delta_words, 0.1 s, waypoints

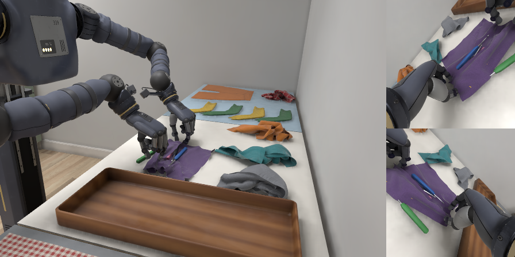R -99 354 740, 4 100 0, 99 -4 -15, 9, tips 15 30 124, 15 64 125, 7 43 74, -10 41 66, -22 39 59. L -27 382 933, 3 100 -2, -82 3 57, 13, tips 15 -27 124, 15 -66 125, 7 -44 74, -10 -40 66, -21 -39 60. Base. Camera 401, 1 34 94, 100 -4 0

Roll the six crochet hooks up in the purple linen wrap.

R left 5 up 8 away 2 cw 2 open 1t500500500i499500501m500500500r500500500l500500499 L right 0 tipaway 0 close 6t500495500i500505500m500500500r500501501l500501500 B500500500
